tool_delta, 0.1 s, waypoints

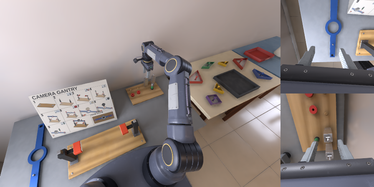R 48 606 681, -1 100 0, -41 0 91, 52. L -628 497 100, 0 100 0, 96 0 29, 62. Base. Camera 759, 0 78 62, 100 0 0

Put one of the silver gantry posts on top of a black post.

R499502503500500500500 L500500500500500500500 B501500500
